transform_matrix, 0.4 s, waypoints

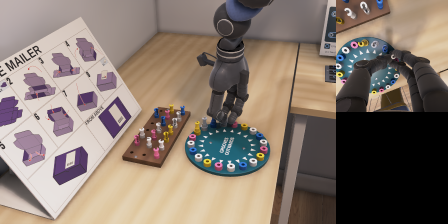R 636 -215 42, 5 -14 -99, -39 -91 12, 0, tips 0 -10 175, 15 11 178, -15 3 176. Base. Camera 477 541 538, 33 -78 -53, -93 -36 -5
matrix: 0.921 -0.387 0.046 0.636 -0.377 -0.915 -0.145 -0.215 0.099 0.116 -0.988 0.042; gripper: 0.000; thumb: 0.000 -0.010 0.175; index: 0.015 0.011 0.178; middle: -0.015 0.003 0.176
base: 0.000 0.000 0.000

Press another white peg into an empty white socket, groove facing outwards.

matrix: 0.921 -0.387 0.046 0.636 -0.378 -0.915 -0.144 -0.215 0.098 0.115 -0.988 0.041; gripper: 0.019; thumb: 0.000 -0.023 0.176; index: 0.015 0.023 0.178; middle: -0.015 0.019 0.177
